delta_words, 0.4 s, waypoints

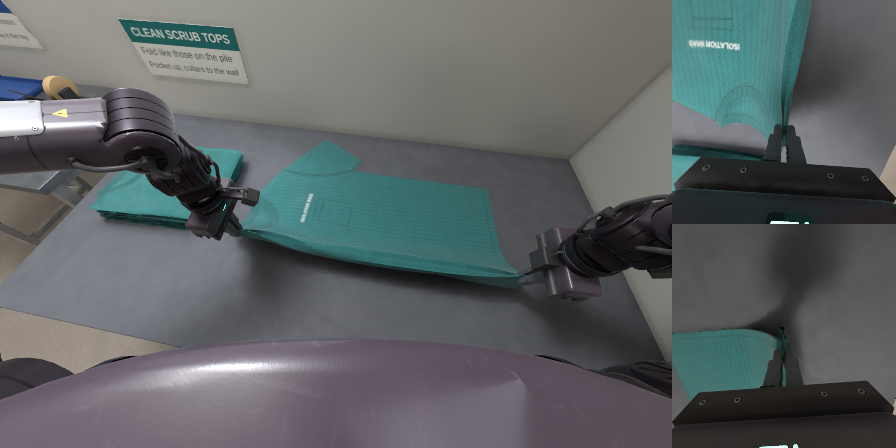R 382 464 170, 2 99 11, -18 11 -98, 4. L -227 463 281, 2 99 10, -18 11 -98, 6. Base. Head 0 57. Camera 566, 0 84 54, 100 0 0

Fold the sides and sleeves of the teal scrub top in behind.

R left 5 down 33 near 32 tipaway 3 close 4 L left 6 down 33 near 31 tipnear 1 open 1 B500500500
